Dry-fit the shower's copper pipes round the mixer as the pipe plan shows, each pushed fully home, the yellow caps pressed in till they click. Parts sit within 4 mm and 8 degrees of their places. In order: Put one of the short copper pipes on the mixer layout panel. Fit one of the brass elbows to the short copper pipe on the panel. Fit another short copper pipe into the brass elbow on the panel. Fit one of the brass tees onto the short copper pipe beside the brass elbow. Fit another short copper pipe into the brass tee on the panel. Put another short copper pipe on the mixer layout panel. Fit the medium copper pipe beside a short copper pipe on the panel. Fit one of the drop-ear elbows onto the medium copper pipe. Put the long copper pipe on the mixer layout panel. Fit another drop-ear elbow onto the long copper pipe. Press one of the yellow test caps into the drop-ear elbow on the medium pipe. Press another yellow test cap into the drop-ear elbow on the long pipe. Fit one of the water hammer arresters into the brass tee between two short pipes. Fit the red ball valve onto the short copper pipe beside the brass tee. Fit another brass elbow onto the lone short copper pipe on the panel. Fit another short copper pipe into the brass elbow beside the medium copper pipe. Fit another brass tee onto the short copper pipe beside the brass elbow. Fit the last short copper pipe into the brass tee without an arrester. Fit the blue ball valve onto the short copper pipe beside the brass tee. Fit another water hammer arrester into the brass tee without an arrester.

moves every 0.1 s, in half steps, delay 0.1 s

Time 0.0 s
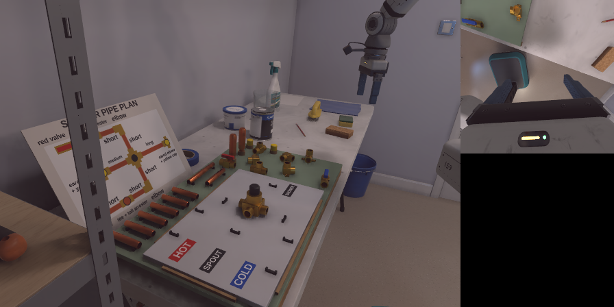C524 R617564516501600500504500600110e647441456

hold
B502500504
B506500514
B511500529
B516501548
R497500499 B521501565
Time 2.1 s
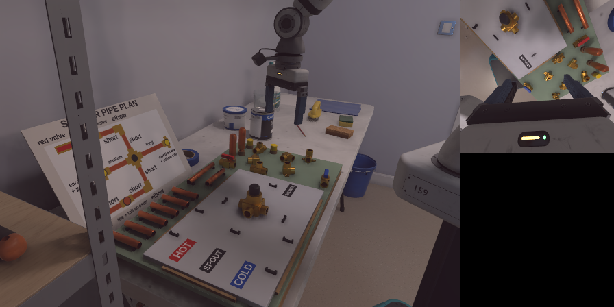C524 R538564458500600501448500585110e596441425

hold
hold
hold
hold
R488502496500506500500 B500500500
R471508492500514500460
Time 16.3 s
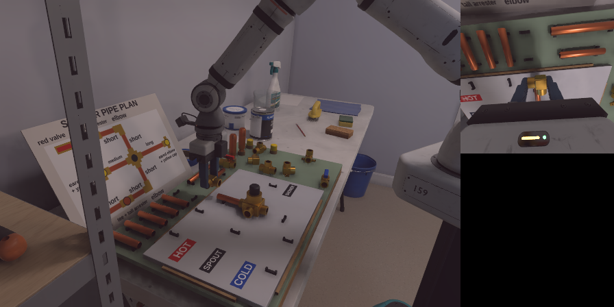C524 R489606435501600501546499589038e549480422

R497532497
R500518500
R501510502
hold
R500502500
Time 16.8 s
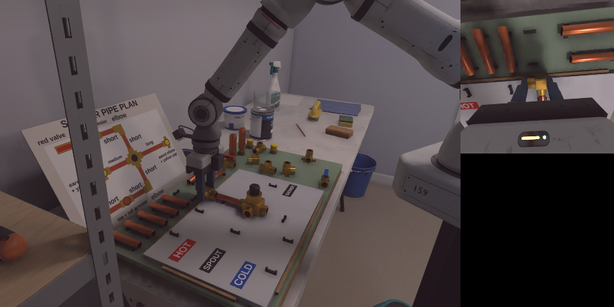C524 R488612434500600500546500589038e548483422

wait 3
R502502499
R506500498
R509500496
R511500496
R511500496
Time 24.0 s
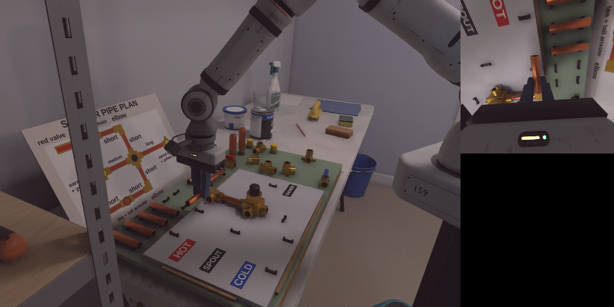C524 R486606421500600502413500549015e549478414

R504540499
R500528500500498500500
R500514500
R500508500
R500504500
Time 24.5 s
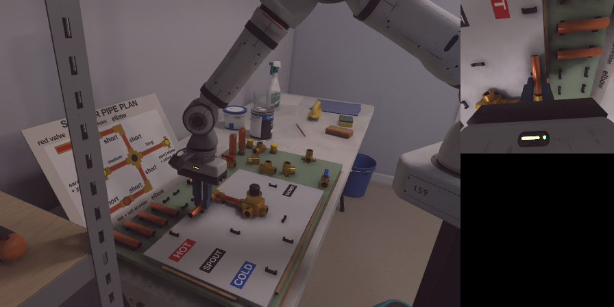C524 R487612421500600502411500546015e546482414

hold
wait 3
R501502502
R501502504
R504502505
R505502509
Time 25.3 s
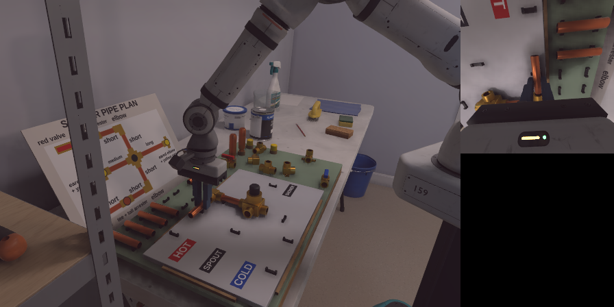C524 R487612421500600501411500546015e547482415

R506502511
R506502511
R506502511
R506502511
R506502511
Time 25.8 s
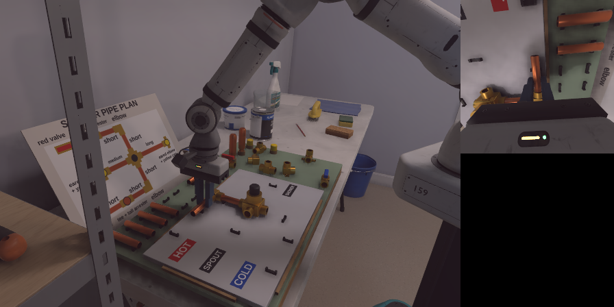C524 R488612424500600501411500546015e547482416

R506502511
R504502509
R502502506
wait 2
R501500502502500499514
R501500502502500499509
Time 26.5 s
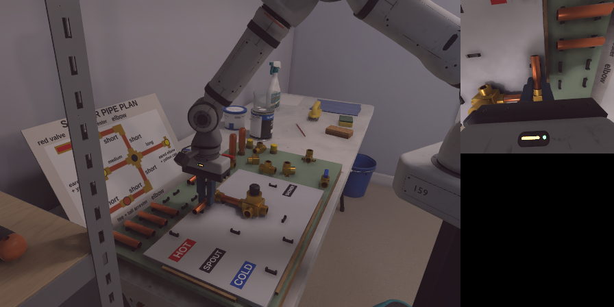C524 R489612425500600501411500546015e547482417

hold
hold
hold
hold
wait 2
R500486500
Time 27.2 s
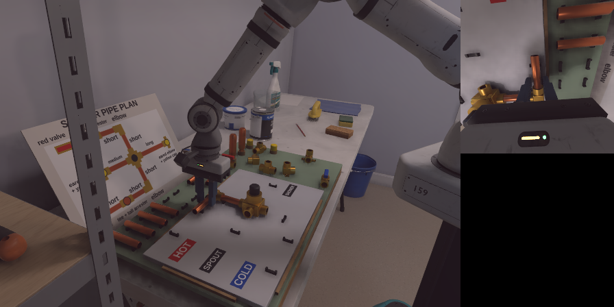C524 R489612425500600502411499546024e547482417

R503474501500502500500
R508460510500508500500
R519460521500518500511
R536470544498538501500
R555484567498556501500
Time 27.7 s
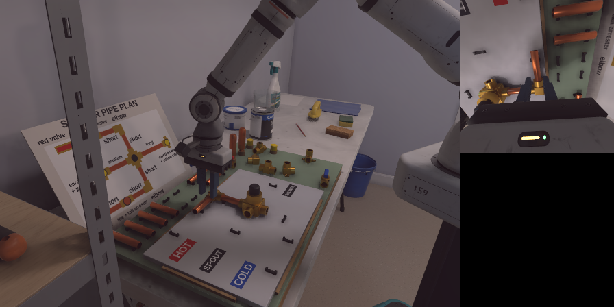C524 R491605428500600502416499554024e552475419

R572494588500572500500
R582498598500582500500
R585500601500586500500
R586500602500588500500
R584498603500586500500
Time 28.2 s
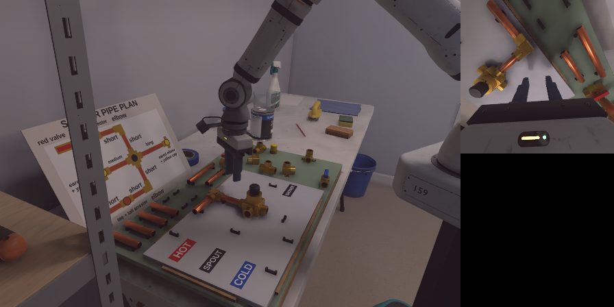C524 R510604450500600501466499594035e561469434

R582498599500586500500
R578498593500580500500
R570500583500570500500
R556502569502556499500
R543506552502544499500
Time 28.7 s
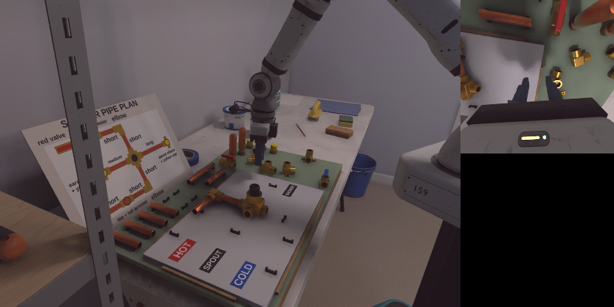C524 R529603473500600500534500594035e571466447

R527510533502530499500
R515512518500516500500
R505508509500506500500
hold
R500500500
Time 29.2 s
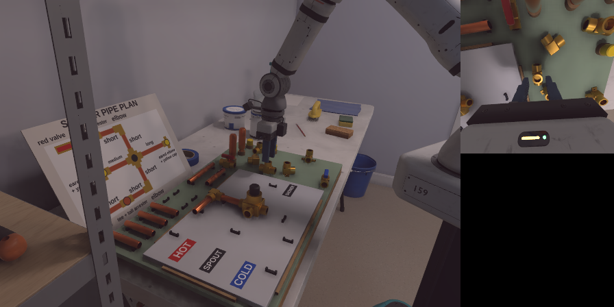C524 R534606480500600501551500586035e573467451

hold
hold
R500512500
R500524500500502500500
R500538500
R500540500
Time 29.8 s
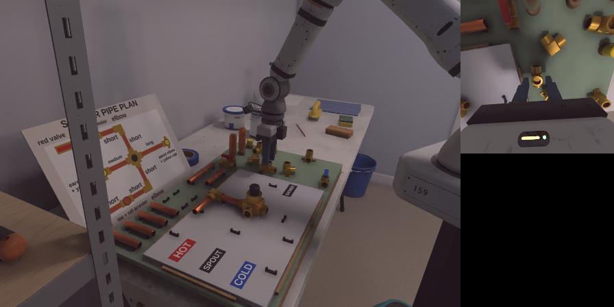C524 R534610480500600501551500586035e571470452

R500534500
R500522500
R500510500
hold
hold
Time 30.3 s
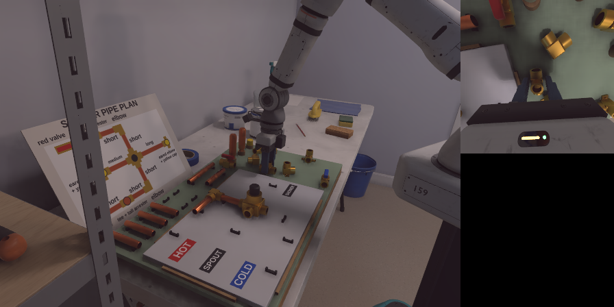C524 R534615480500600501551500586035e569474454

R500500500500500500466
hold
hold
hold
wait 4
R499486496500498500500
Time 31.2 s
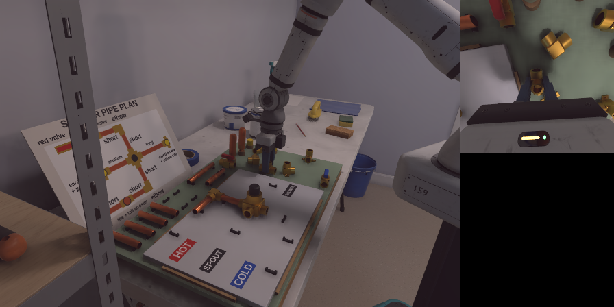C524 R534615480500600501551500586024e569474454

R495472491500496500500
R482454475500484500500
R466448455499470498500
R445456427499454498500
R428470405500442500500
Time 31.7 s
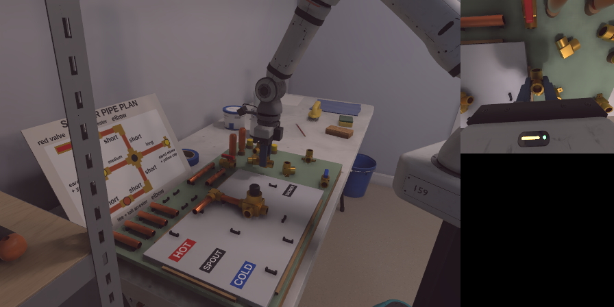C524 R528605471500600501534499594024e569467446

R419480394500434500500
R419480392500430500500
R421482391498430501500
R421482391498430501500
R419488392498430501500
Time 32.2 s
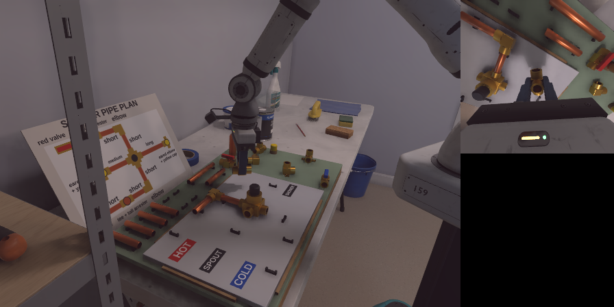C524 R508601445500600501476499597024e560467428

R417492392500430500500
R419498392500432500500
R421500393498432501500
R426502400498438501500
R435506411498444501500
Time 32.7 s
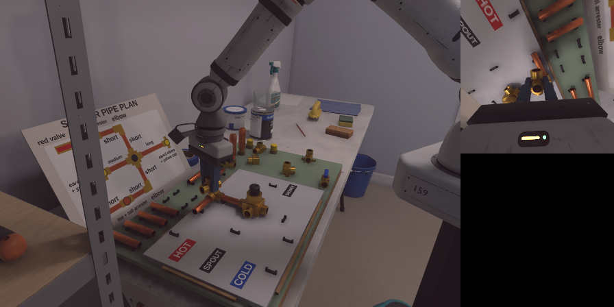C524 R488600418501600501426500567024e552474412

R448514430501456502500
R461522448501466502500
R478538470498480501500
R489550487
R497546499
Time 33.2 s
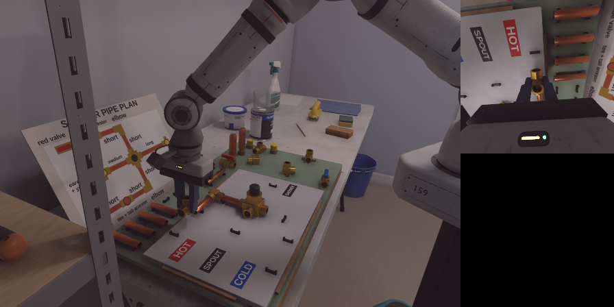C524 R479608406500600500411500546024e545484406

R500530500501500502500
R500514500
R502510499
hold
hold
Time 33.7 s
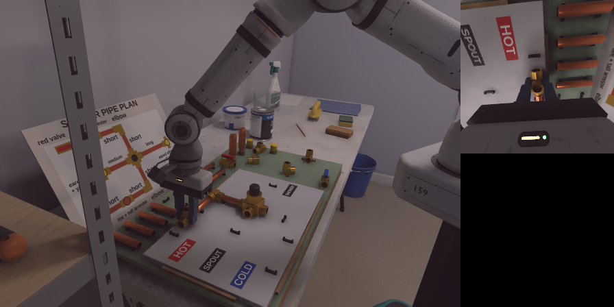C524 R479612406499600501411499546024e544486406

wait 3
R501502502
R502502506
R505502509
R506502511
R506502511
R506502511
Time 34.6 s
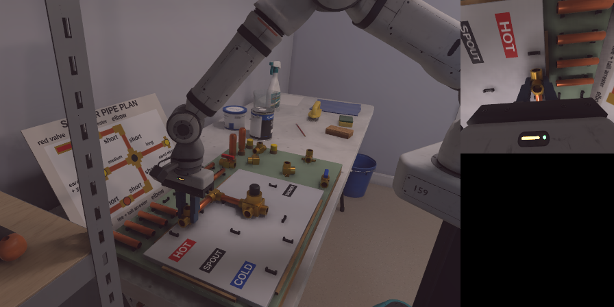C524 R480612408499600500411499546024e544486407

R506502511
R506502511
R506502511
R506502511
R505502509
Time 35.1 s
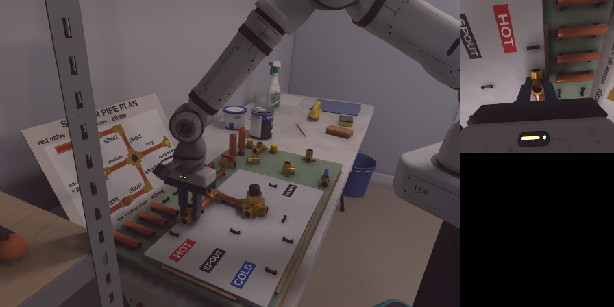C524 R481612410499600501411499546024e544485408

hold
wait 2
R501500502500500500515
R501500502500500500509
hold
hold
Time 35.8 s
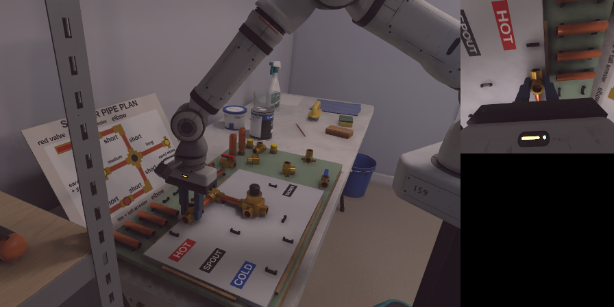C524 R481612411499600500411499546033e545485409

hold
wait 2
R502486499
R502470499
R500448500
R499438503500504500494
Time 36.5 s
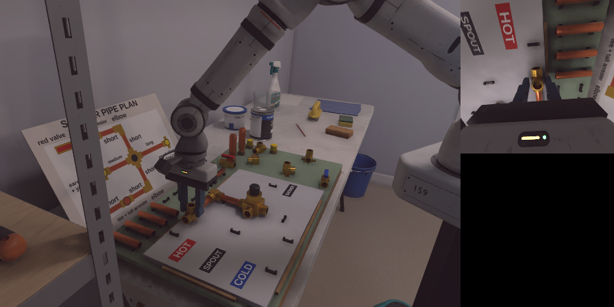C524 R481607411499600501411499546033e547481408

R495444504500514500500
R491460505499526498500
R484480508499548498500
R477492513500570500500
R470500516500588500500
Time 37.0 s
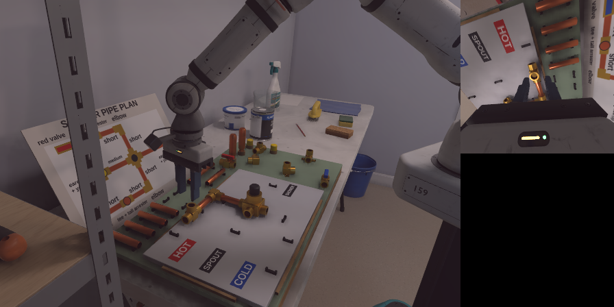C524 R478598412500600501430499572027e548478409

R466502517500596500500
R466512517500600500500
R467522519500600500500
R470532518500594500500
R471534515500584500500
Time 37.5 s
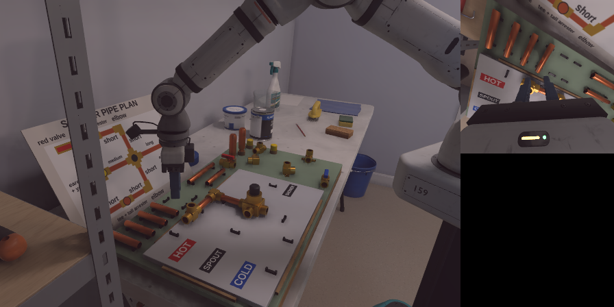C524 R470602417500600501506499600027e544487412

R476534511500568500500
R482532509501552502500
R489528506501534502500
R495522504500518500500
R498512501
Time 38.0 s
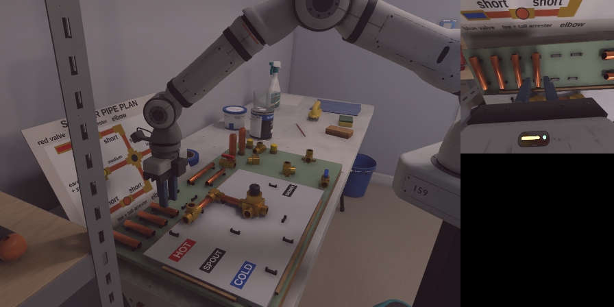C524 R466610419500600501546499589027e540495413

R500504500
hold
hold
hold
R500512500
R502522499
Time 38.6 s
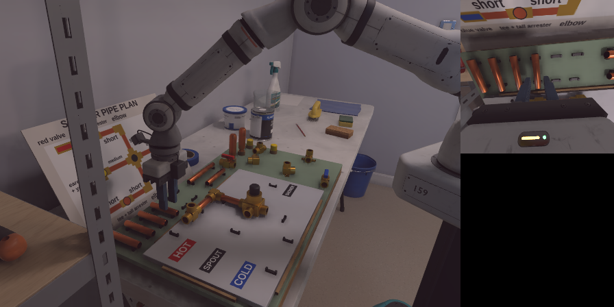C524 R466610419500600501546499589027e540496413

R502528499
R500522500
hold
hold
hold
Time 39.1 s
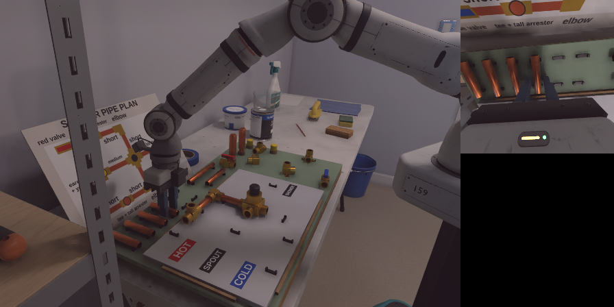C524 R466615419500600501546499589027e539499413

R500500500500500500474
hold
hold
hold
hold
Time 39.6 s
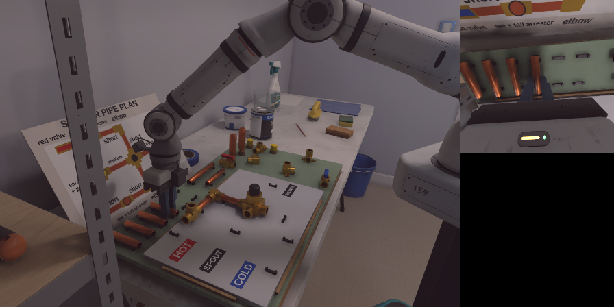C524 R466615419500600501546499589015e539499413

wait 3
R502488499500498500500
R501474497500492500500
R504462492500480500500
R507458485500464500500
R513456472500442500500
R514454465500424500500
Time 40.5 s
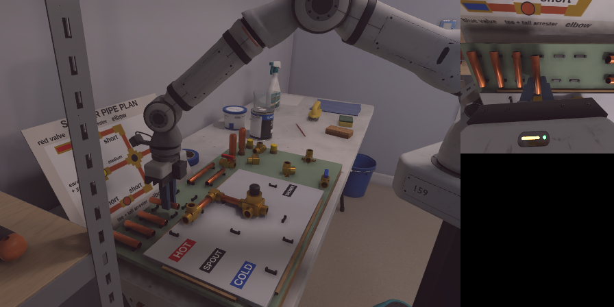C524 R467608417500600501529499596015e541492411

R519458459499410498500
R518464457499404498500
R517478455500402500500
R518494457500406500500
R518508461502414499500
